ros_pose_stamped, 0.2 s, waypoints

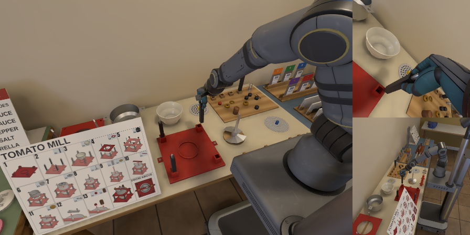R 456 164 943, 0 0 -100, 100 0 0, 5, tips 13 26 104, 13 49 105, 5 38 53. Base. Camera -64 422 1409, 71 -18 -68, -31 -95 -6
pose: {position: {x: 0.4563, y: 0.1641, z: 0.9427}, orientation: {x: 0.708, y: 0.706, z: 0.000, w: 0.001}}
gripper: {position: 0.0052}
thumb: {thumb_x: 0.0129, thumb_y: 0.0257, thumb_z: 0.1041}
index: {index_x: 0.0135, index_y: 0.0492, index_z: 0.1054}
middle: {middle_x: 0.0053, middle_y: 0.0379, middle_z: 0.0530}
base: {forward: 0.0000, left: 0.0000, turn_left: 0.000}

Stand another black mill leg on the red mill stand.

pose: {position: {x: 0.4467, y: 0.1791, z: 0.9424}, orientation: {x: 0.708, y: 0.706, z: 0.000, w: 0.000}}
gripper: {position: 0.0000}
thumb: {thumb_x: 0.0143, thumb_y: 0.0368, thumb_z: 0.1006}
index: {index_x: 0.0152, index_y: 0.0383, index_z: 0.1015}
middle: {middle_x: 0.0053, middle_y: 0.0380, middle_z: 0.0530}
base: {forward: 0.0001, left: 0.0000, turn_left: 0.000}
